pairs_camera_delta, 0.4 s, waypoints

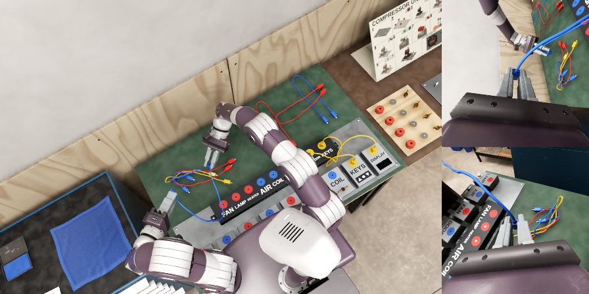R -44 67 1501, -28 90 34, -89 -37 26, 15. L -156 162 1227, 36 -74 56, 2 61 79, 15. Base. Camera 1554, -12 -39 -91

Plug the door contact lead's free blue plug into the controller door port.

R: position x=+1 y=+0 z=+0 rotation rx=+0.0 ry=-0.1 rz=+0.0 grip=-15 | L: position x=+1 y=+0 z=-1 grip=-14 | base forward=-15 left=-51 turn_left=+3.6
